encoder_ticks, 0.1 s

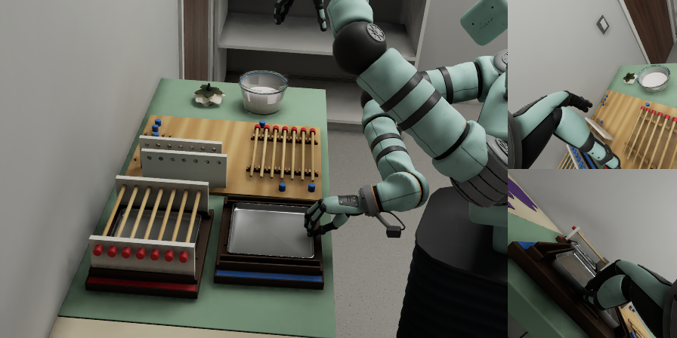R joints 97 -5 -88 97 52 -117 142, 377 239 40, 46 18 -87, 80 34 49, 0, tips 13 37 103, 18 46 105, 3 46 105. L joints 132 35 -72 72 124 -115 105, 536 -31 368, 0 0 -100, -100 0 0, 81, tips 13 10 103, 18 -89 104, 3 -90 105. Torso joints 196. Base. Camera 76 1297 890, 32 -78 -54, -91 -41 4
3149,1992,1049,3152,2640,721,3664,0,13,37,103,18,46,105,3,46,105,3555,2442,1227,2869,3461,737,3240,81,13,10,103,18,-89,104,3,-90,105,196,0,0,2048

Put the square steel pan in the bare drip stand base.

3149,1993,1050,3153,2639,720,3664,0,13,36,103,18,47,105,4,47,105,3555,2441,1227,2869,3461,737,3240,81,13,10,103,18,-89,104,3,-90,105,196,0,0,2048
